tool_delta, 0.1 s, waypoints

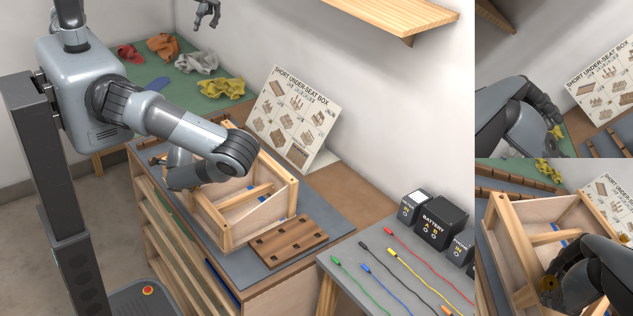R -138 1048 1167, 0 100 -1, 39 1 92, 18, tips 18 28 124, 25 65 125, 6 61 124, -14 43 56. L -95 685 1647, 1 100 0, -83 0 -55, 54, tips 17 13 122, 24 -58 126, 6 -57 124, -12 -33 68. Base. Camera 1196, 0 62 78, 100 -1 0

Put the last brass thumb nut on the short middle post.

R501499500500499537485t503519495i499486495m500493497r500500500 L500499501500500500499t500499501i500500500m500500500r500499500 B500500500
